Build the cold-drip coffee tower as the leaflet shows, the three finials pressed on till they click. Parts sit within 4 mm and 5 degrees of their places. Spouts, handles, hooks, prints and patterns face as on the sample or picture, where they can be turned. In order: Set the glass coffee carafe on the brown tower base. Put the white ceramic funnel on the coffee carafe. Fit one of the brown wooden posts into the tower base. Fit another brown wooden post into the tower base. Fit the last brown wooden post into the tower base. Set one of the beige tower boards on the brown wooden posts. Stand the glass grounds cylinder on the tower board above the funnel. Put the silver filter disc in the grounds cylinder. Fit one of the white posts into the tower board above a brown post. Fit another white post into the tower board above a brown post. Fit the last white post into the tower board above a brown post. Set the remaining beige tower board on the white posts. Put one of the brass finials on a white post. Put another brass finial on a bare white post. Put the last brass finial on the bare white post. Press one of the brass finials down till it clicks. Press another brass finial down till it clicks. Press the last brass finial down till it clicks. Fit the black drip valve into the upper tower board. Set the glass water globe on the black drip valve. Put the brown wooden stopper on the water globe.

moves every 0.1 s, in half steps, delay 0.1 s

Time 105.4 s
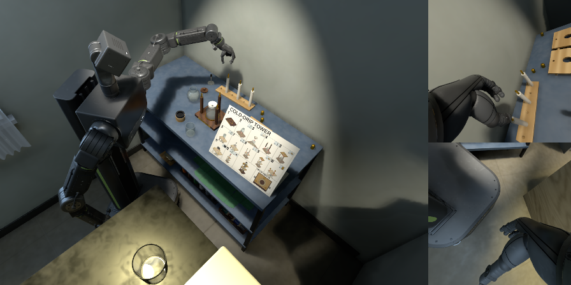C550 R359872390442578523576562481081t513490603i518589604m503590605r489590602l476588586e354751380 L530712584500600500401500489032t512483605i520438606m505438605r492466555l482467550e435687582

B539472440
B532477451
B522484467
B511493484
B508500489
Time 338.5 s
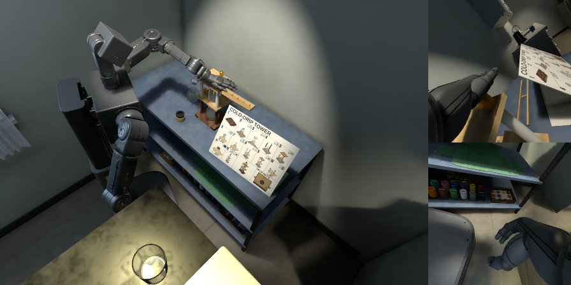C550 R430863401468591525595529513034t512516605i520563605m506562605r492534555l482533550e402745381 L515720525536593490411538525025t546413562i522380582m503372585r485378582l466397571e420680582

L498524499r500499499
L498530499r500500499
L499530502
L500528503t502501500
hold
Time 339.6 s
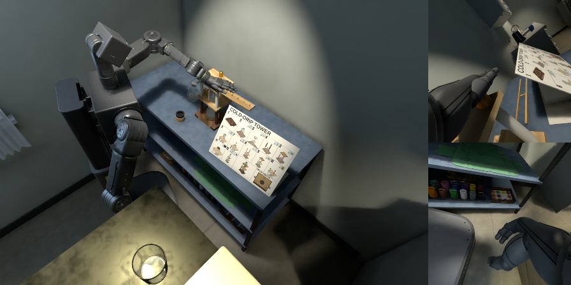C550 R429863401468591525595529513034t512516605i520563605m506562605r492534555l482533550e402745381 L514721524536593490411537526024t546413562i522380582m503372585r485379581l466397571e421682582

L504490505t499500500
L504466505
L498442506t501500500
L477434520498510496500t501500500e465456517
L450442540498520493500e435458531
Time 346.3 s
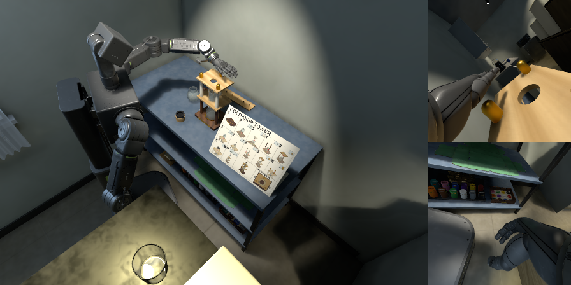C550 R430863401468591525595529513034t512516605i520563605m506562605r492534555l482533550e402745381 L519715548533588466438547563025t548413562i522380582m503372585r485379581l466397571e418691583

L497534500t498499500
L497526500
L498524499t501500500
L498526499t501500500
L500530500e502512497
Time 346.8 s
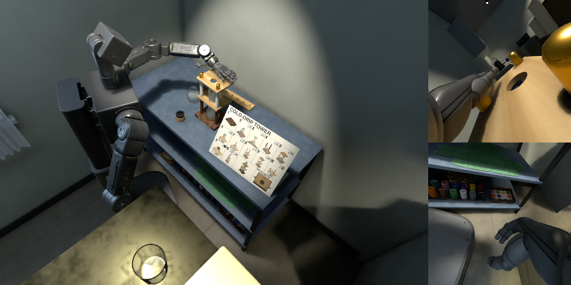C550 R429863401468591525595529513034t512516605i520563605m506562605r492534555l482533550e402745381 L518720548533588467438547563025t548413562i522380582m503372585r485379581l466397571e418694583

L499528502e503506500
Lt499500500
Lt500501500
Lt499500500
hold
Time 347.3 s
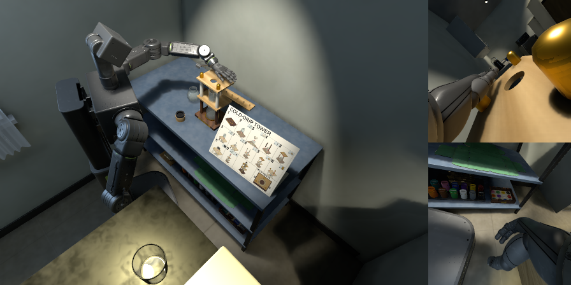C550 R429863401468591525595529513034t512516605i520563605m506562605r492534555l482533550e402745381 L518721548533589468438546563025t546413562i522380582m503372585r485379581l466397571e418692583

hold
L502508501
L502490501
L502458501
L500426500
L497400498
L495396496e502452501
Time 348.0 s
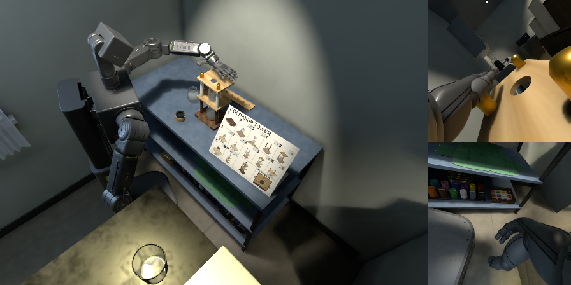C550 R430863401468591525595530513034t512516605i520563605m506562605r492534555l482533550e402745380 L519716549532589467438546563025t546413562i522380582m503372585r485379581l466397571e418690583

L495412496e506456499
L498434499e505466496
L500462500e504480498
Le501490498
hold
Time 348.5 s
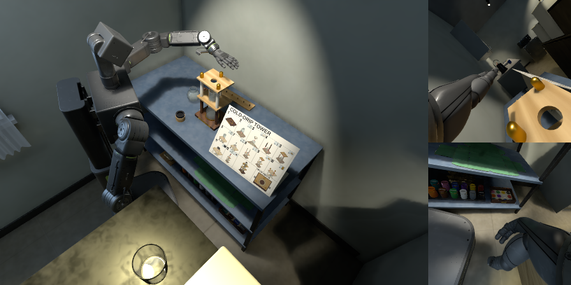C550 R430863401468591525595529513034t512516605i520563605m506562605r492534555l482533550e402745381 L519699548533588467438547563025t546413562i522380582m503372585r485379581l466397571e419682583

hold
hold
Lt503501501i500501502m500500501
Lt516516510i499508509m501505506r500507507l500501502
Lt518540525i498519517m501518514r502539520l502514511
Lt500564537i498527519m502527517r505576505l509550514
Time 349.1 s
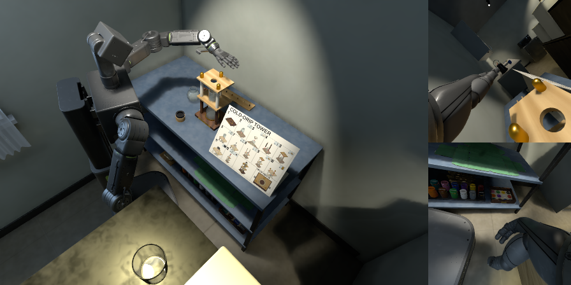C550 R430863401468591525595530513034t512516605i520563605m506562605r492534555l482533550e402745381 L519699548533588466438547563026t551416564i522381584m503372587r485380583l466397571e419682583

Lt464577534i499519513m501532514r506577472l515567489
Lt451562519i499514507m501522507r504549458l513553467
Lt463538505m500513502
Lt484518497m500504500
Lt492507498i500502501r500500495l501500495
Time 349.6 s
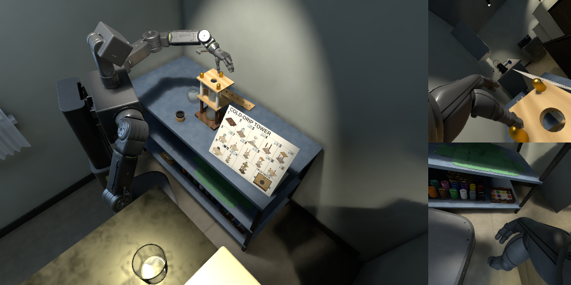C550 R430863401468591525595529513034t512516605i520563605m506562605r492534555l482533550e402745381 L519699548533588466438547563081t519506605i520410604m505410605r491466560l482467553e419682583

Lr500500496
Lr500500498
L496488499t498494501i500505501m500505500r500500499
L496470499t499495501
L478456496502500501500i500506501m500505500
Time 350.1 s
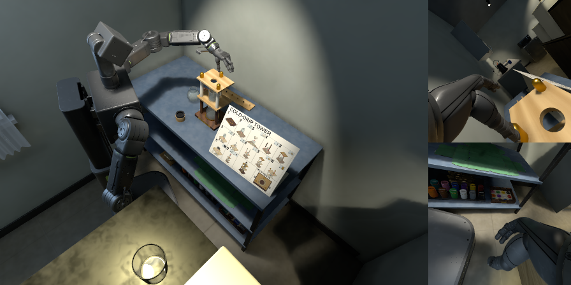C550 R430863401468591525595529513034t512516605i520563605m506562605r492534555l482533550e402745381 L519698548533588466438547563081t513507604i520414605m505413605r491466556l482467550e419681583

L450452493505500504500t500498500i500501500m500501500
L415460487507500508500t500490501i500504501m500504500r500500498l500500499
L386474485510500510500t500498500i500501500m500503500r500500499l500499500e410466538
L369494482510500513500t500492501i500504500m500505500l500500499e394474538
L362512482510500513500t500504499i500500499m500501500l500500501e388480534
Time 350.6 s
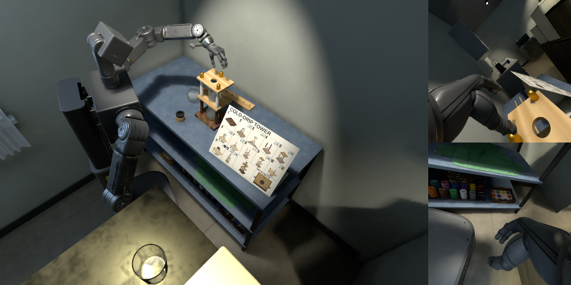C550 R430863401468591525595529513034t512516605i520563605m506562605r492534555l482533550e402745381 L505690547530591471436542565069t513500605i520419606m505418605r491466555l482467550e405675589

L363530480510500513500
L369544482512498514500i500498500
L376562482512500514500
L384576481512500514500
L396594482512500514500
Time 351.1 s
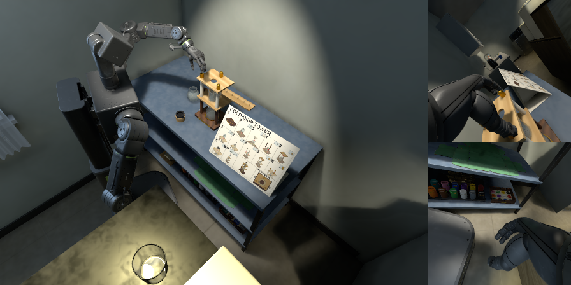C550 R430863401468591525595529513034t512516605i520563605m506562605r492534555l482533550e402745381 L478698543522595479432531567072t513503604i520418605m505419605r491466555l482467550e383676594

L409606485509500514500
L422616487510500513500
L436624489512500514500
L447628491512498514500e475522496
L459632492512498514500
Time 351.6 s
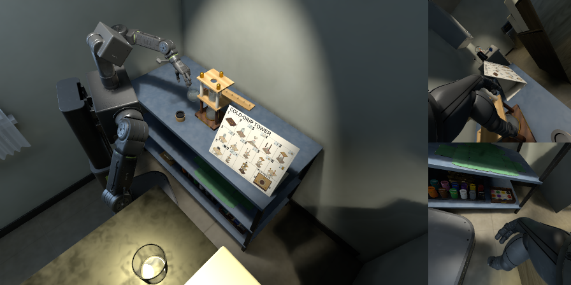C550 R430863401468591525595529513034t512516605i520563605m506562605r492534555l482533550e402745381 L462719541515598486430520568072t513503604i520418606m505419605r491466555l482467550e373681594

L469634492510498513500
L475636494512500511500
L482634494512500511500
L488630496512500511500
L492614497510498510500e546526499
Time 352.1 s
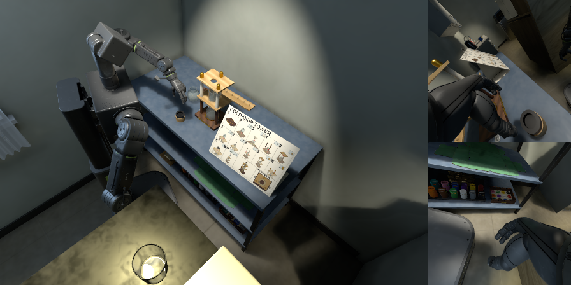C550 R430863401468591525595529513034t512516605i520563605m506562605r492534555l482533550e402745381 L455747540506600494428508569072t513503604i520418606m505419605r491466555l482467550e374687594

L495588496508498509500
L497558498
L498532499
L498516499502500501500
L500506500
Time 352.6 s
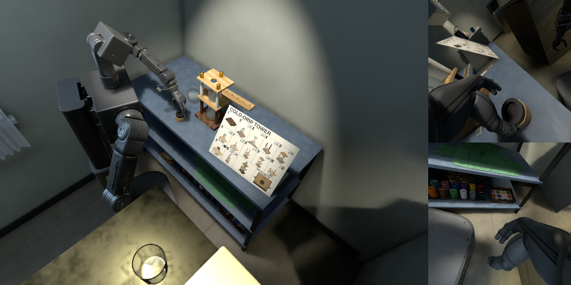C550 R430863401468591525595529513034t512516605i520563605m506562605r492534555l482533550e402745381 L454765540500600499427501568072t513503604i520418606m505419605r491466555l482467550e381692594

hold
hold
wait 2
L503518500
L504536501
L504546501
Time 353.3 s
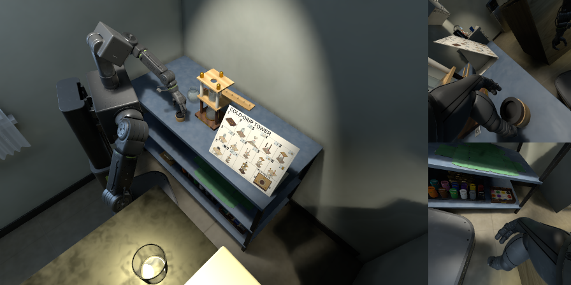C550 R430863401468591525595529513034t512516605i520563605m506562605r492534555l482533550e402745381 L454767540500600500427500568072t513503604i520418606m505419605r491466555l482467550e382693594

L503544500
L500532500
L500520500
L498510499
hold
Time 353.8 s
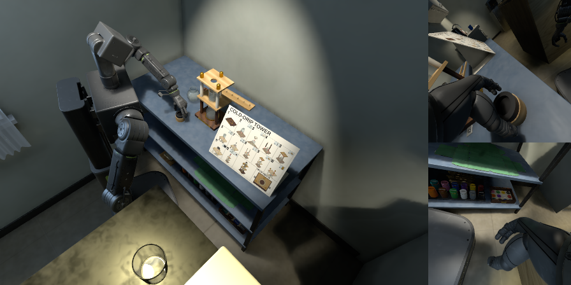C550 R430863401468591525595529513034t512516605i520563605m506562605r492534555l482533550e402745381 L455774540500600499427500568072t513503604i520418606m505419605r491466555l482467550e385695593

hold
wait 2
Lt500494500i500504500m500505500
hold
Lt500494500i500504500m500505500
Lt500494500i500504500m500505500
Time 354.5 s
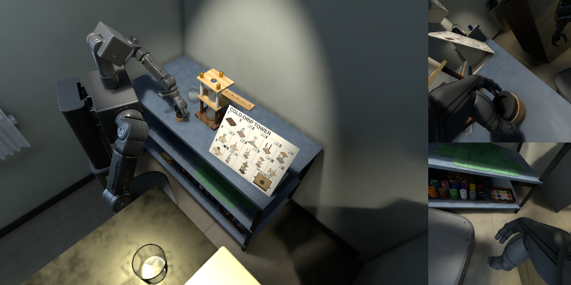C550 R430863401468591525595529513034t512516605i520563605m506562605r492534555l482533550e402745381 L455775540500600500427500568065t513499604i520421606m505422605r491466555l482467550e385696593

Lt500494500i500504500m500505500
Lt500494500i500504500m500505500
Lt500495500i500504500m500505500
Lt500495500i500504500m500505500
Lt499500500i500504500m501500500
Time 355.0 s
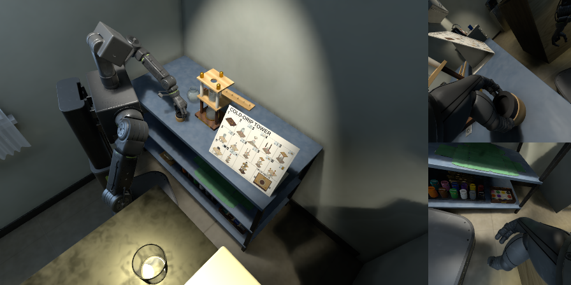C550 R430863401468591525595529513034t512516605i520563605m506562605r492534555l482533550e402745381 L455775540500600500427500568050t513491604i520427606m505429605r491466555l482467550e385696593

Li500504500m500499500
Lt500493500i500502500m500503500l501500499
Lt502485499i500504500m500507499r500500498l501500498
Lt502479497i499507499m500510498
Lt502481497i499508499r500500497l501500498
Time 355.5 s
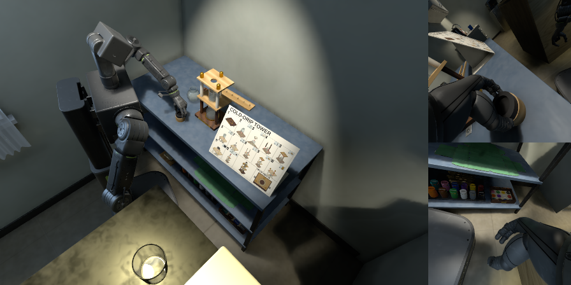C550 R430863401468591525595529513034t512516605i520563605m506562605r492534555l482533550e402745381 L455775540500600500427500568048t513490605i520429606m505430605r491466554l482467549e385696593

L500490500t501481497i499510499m500511498l501500498
L500474500r500500498
L498456499r500500498l500500498
L500444497
L498430499r500500498l500500498
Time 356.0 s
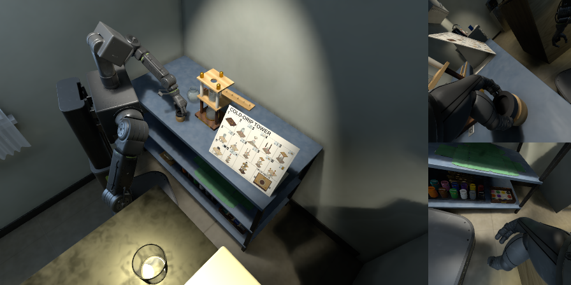C550 R430863401468591525595529513034t512516605i520563605m506562605r492534555l482533550e402745381 L455772540500600500427500568047t513489605i520429605m506430605r492467551l483467547e384694593

L500414497500502500500
L496398495r500499498l500499498
L495382494
L493372492500502500500e473458502
L493368490500504500500e477456498
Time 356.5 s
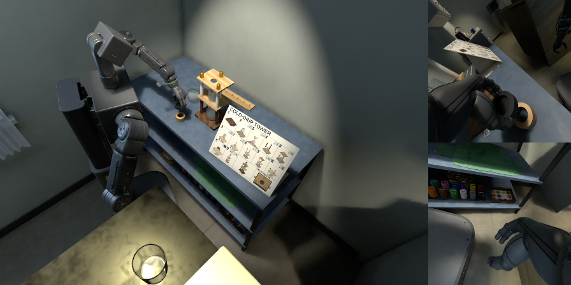C550 R430863401468591525595529513034t512516605i520563605m506562605r492534555l482533550e402745381 L454754540500600500427500569047t513489605i520429605m506430605r492466549l482466544e378688594

L492368487r500499499l500499499e487456498
L492368484500504500500
L494368481
L503368480499504502500
L518372479r500499499
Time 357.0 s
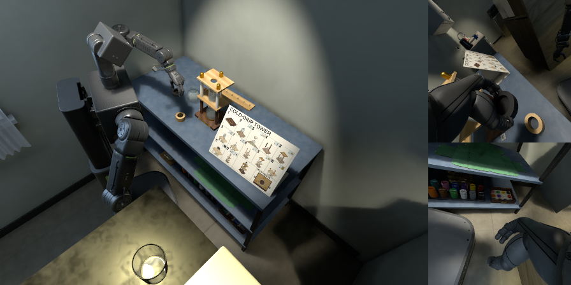C550 R430863401468591525595529513034t512516605i520563605m506562605r492534555l482533550e402745381 L453726537501600500429500570047t513489605i520429605m506430605r492465548l482465543e375680594

L539378481499504502500
L564392488e572448491
L590414497500502500500e588452486
L610438507500502500500e597460480
L622460516500502500500e604472475
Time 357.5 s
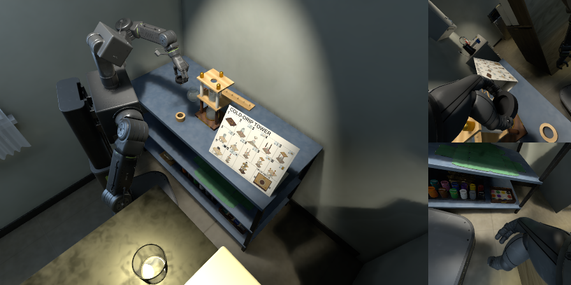C550 R430863401468591525595529513034t512516605i520563605m506562605r492534555l482533550e402745381 L462702535500600500431500572047t513489605i520429605m506430605r492464547l482465543e386670593

L626476524500504500500e600484472
L629490528e598492468
L626500532500502497500e596500464
L621508532e590506462
L600516530e575512466
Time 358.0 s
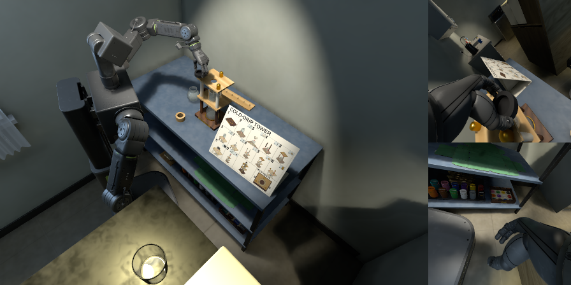C550 R430863401468591525595530513034t512516605i520563605m506562605r492534555l482533550e402745381 L491697540499600499432500574047t513489605i520429605m506430605r492464547l482465543e411667585

L573520522502502497500e559510471
L545520516
L526516509
hold
L503504502
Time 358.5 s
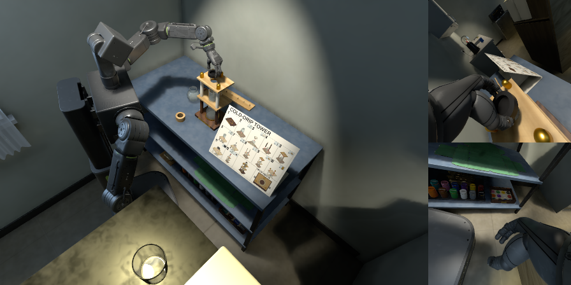C550 R430863401468591525595530513034t512516605i520563605m506562605r492534555l482533550e402745381 L503700544500600499433500575047t513489605i520429605m506430605r492464547l482465543e419668581

hold
hold
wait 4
L497510500
L497522500
L497534500
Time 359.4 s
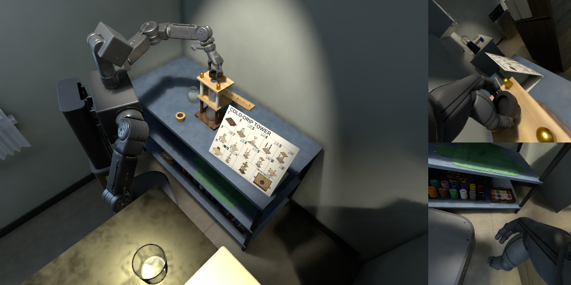C550 R430863401468591525595529513034t512516605i520563605m506562605r492534555l482533550e402745381 L504701544500600500433500574047t513489605i520429605m506430605r492464547l482465543e420669581

L497536500
L498536499
L498530499
L498520499
hold
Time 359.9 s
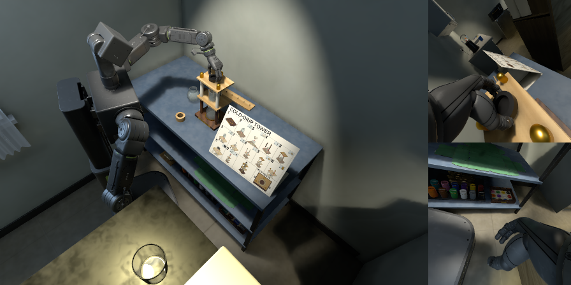C550 R430863401468591525595529513034t512516605i520563605m506562605r492534555l482533550e402745381 L504708544500600500433500574047t513489605i520429605m506430605r492464547l482465543e419672582

hold
hold
Lt501490499i500505500m499505499
L498494499t501500500i500501500m500501500
L498480499t500501500i500499500m500499500
L496464502t500501500i500498500m500498500
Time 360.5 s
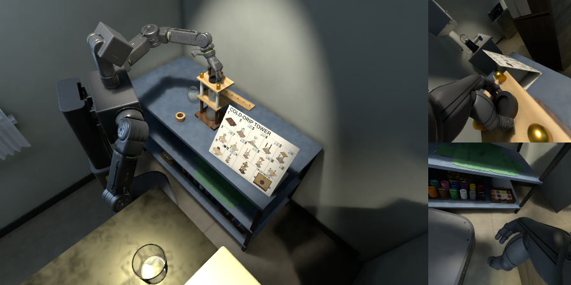C550 R430863401468591525595529513034t512516605i520563605m506562605r492534555l482533550e402745381 L504709544500600500433500574049t513491605i520429605m505430605r492464547l482465543e419673582

L489448512501496498500t500501500i500497500m500497500
L476444525500494500500t500502500i500497500m500497500
L456452552500488500500t500509500i500492500m500492500r500500502l500500502e450478523
L434468578500486500500t500509500i500494500r500501503l500501503e424488535
L420490597500484500500r500502506l500502505e406502542
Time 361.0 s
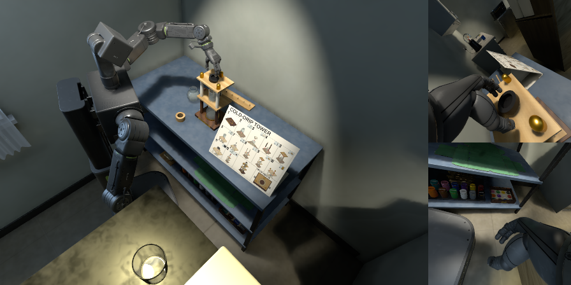C550 R430863401468591525595530513034t512516605i520563605m506562605r492534555l482533550e402745381 L500700549500600500430500571061t513496605i520422605m505423605r492464548l482465544e416669583

L414510606500482500500e399516542
L415534604500482500500r500500503l500500502e398524536
L419554599500482500500r500500502l501500501
L427574588499482502500l501500501
L435592577500482503500r500500502l501501502
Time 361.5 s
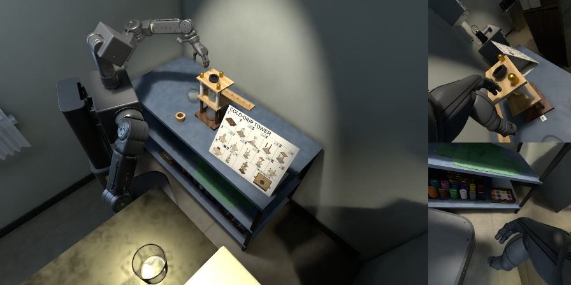C550 R430863401468591525595529513034t512516605i520563605m506562605r492534555l482533550e402745381 L482706572501600500421501561068t513501605i520420605m505420605r492466554l482467548e392674593

L448608563500480503500l500500502
L457620551502480501500r500500501
L467628538500482500500
L475632526500482500500
L482630517500482500500e486530502
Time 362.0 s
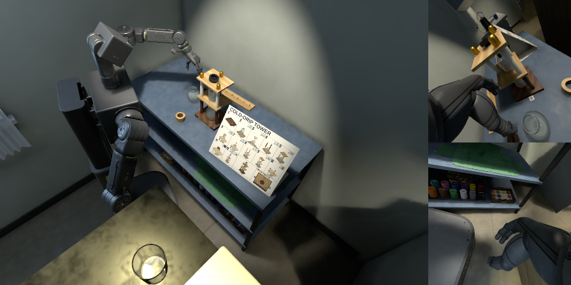C550 R430863401468591525595529513034t512516605i520563605m506562605r492534555l482533550e402745381 L473731583500600499413501550068t513501605i520420605m505420605r492466555l482467550e381683594

L489624512502484501500
L492600504502486501500
L496574502503490500500
L498544499501494498500
L498524499
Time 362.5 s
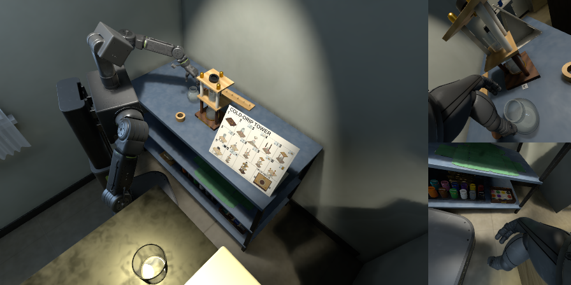C550 R430863401468591525595529513034t512516605i520563605m506562605r492534555l482533550e402745381 L472750585500600500409500542068t513501605i520420605m505420605r492466555l482467550e380687594

hold
hold
hold
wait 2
L503518500500498500500t500497500i500502500m500502500
L506538499t500487501i500507501m500506500r500500499l500500498
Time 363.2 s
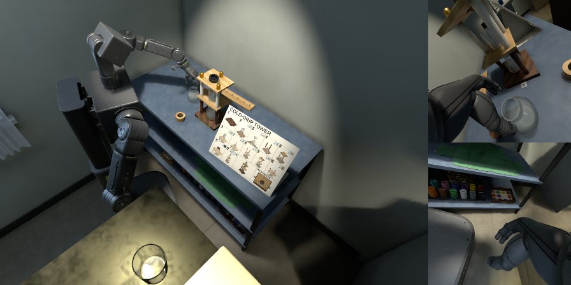C550 R430863401468591525595529513034t512516605i520563605m506562605r492534555l482533550e402745381 L472753585500600500409500541068t513501605i520420605m505420605r492466555l482467550e381688594

L507550498t500495500i500503500m500502500r499500500l500500499
L504548498t500501500i500500499l501500500
L501534498i500498499r500500501l500500501
L500520497i500498500
L500510497
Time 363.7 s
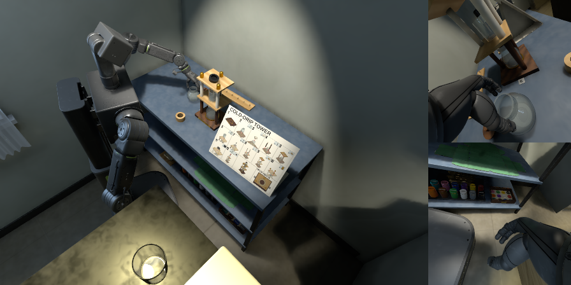C550 R430863401468591525595529513034t512516605i520563605m506562605r492534555l482533550e402745381 L473762585500600500409500540062t513498605i520423605m505423605r491466555l482467550e383691594

hold
hold
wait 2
Lt500497500i500505500m500505500
hold
Lt500497500i500505500m500505500
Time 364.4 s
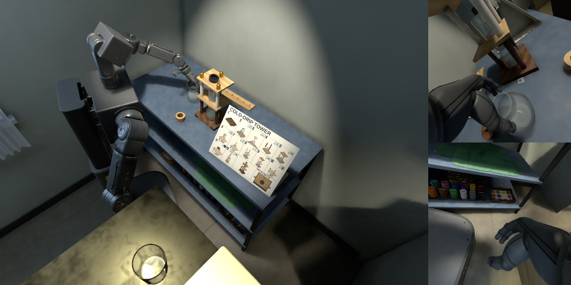C550 R430863401468591525595529513034t512516605i520563605m506562605r492534555l482533550e402745381 L473763585500600500409500540058t513496605i520426605m505426605r492466556l482467550e384692594

Lt500497500i500505500m500505500
Lt500497500i500505500m500505500
Li500505500m500505500
Lt500497500i500505500m500505500
Lt500497500i500505500m500505500
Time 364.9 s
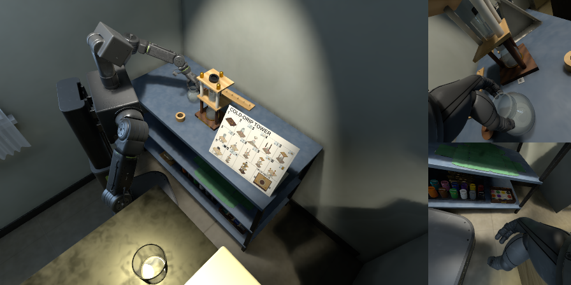C550 R430863401468591525595529513034t512516605i520563605m506562605r492534555l482533550e402745381 L473762585500600500409500540049t513493605i520432605m505432605r492466556l482467550e384692594

Lt500496500i500505500m500505500
Lt500495500i500503500m500503500
Lt501479497i499509498m500509497r500500498l501500498
Lt502466492i498515497m500515495
L498490499t503462490i498517496m500517494r500500497
L498470499t503461488i498520495m499520493l501500498
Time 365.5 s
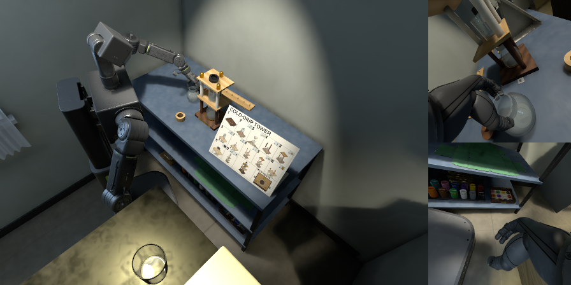C550 R430863401468591525595529513034t512516605i520563605m506562605r492534555l482533550e402745381 L473763585500600500409500540043t513490605i520435605m505435605r492466554l482467548e384692594

L498444499t503462488r500500498
L500418497r500500498l500500498e488468503
L501394496500498500500r500500498l500500498
L501376496
L502366494500496500500r500500498l500500498
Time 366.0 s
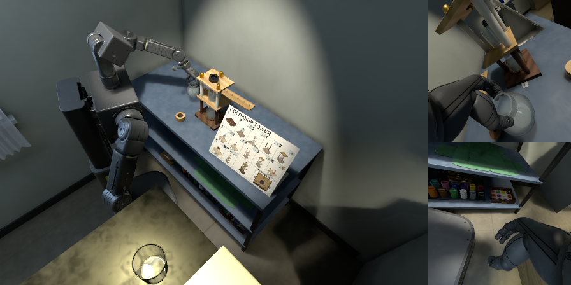C550 R430863401468591525595529513034t512516605i520563605m506562605r492534555l482533550e402745381 L473751585500600500408500540042t513490605i520435605m504436605r492466551l482467546e381688594

L504360491
L506360489
L509360484500498500500r500499498l500499499e507458498
L512360481500496500500e512454497
L514360478
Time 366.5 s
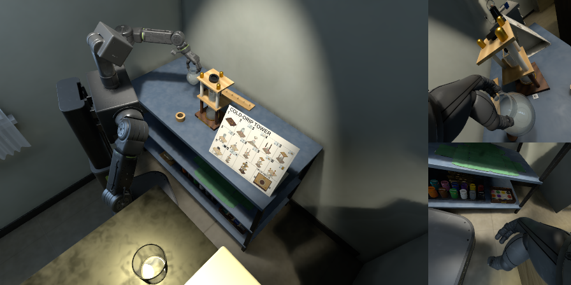C550 R430863401468591525595529513034t512516605i520563605m506562605r492534555l482533550e402745381 L474723583500600500408500538042t513490605i520435605m504436605r492466549l482467544e380680594

L516362472499496502500
L521364468t502463488r499499499l500499499
L526368462500496500500
L532372454e553442482
L539378444500496500500e558434476
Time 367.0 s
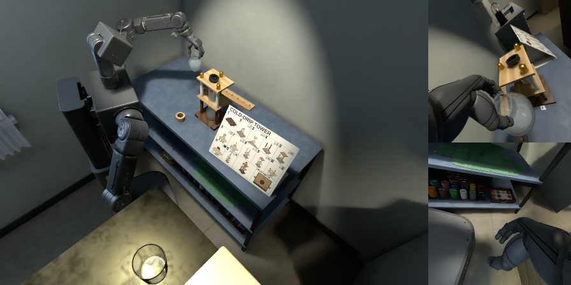C550 R430863401468591525595529513034t512516605i520563605m506562605r492534555l482533550e402745381 L478695578500600500407500536042t513490605i520435605m504436605r491465547l482465543e386671593

L546386435e562422467
L555400423500496500500e567424460
L563416412e569424451
L570442403501496498500e569432447
L573472395e572446447
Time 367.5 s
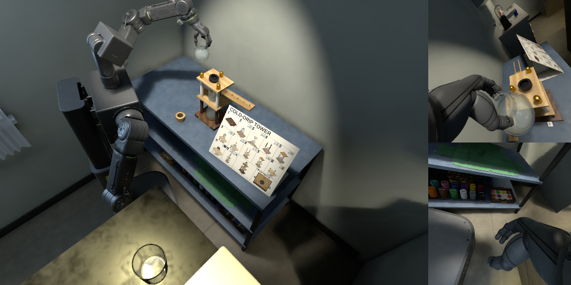C550 R430863401468591525595529513034t512516605i520563605m506562605r492534555l482533550e402745381 L490671563500600500406500533042t513490605i520435605m504436605r491464547l482465543e403653584

L570510400501496498500e568470456
L560548415
L543570439
L522568467498498499500
L508552486
